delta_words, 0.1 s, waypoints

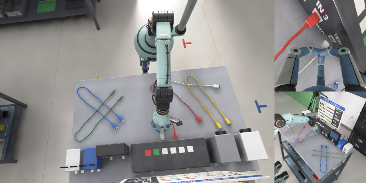R 65 909 146, -2 86 -51, -88 -25 -40, 1, tips 0 -10 134, 5 2 131, -7 7 133. Base. Camera 948, -6 92 39, 100 7 0

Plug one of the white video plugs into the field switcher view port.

R left 1 up 3 cw 2 tipright 1 close 1t500507495i495498497m507492494 B500500500
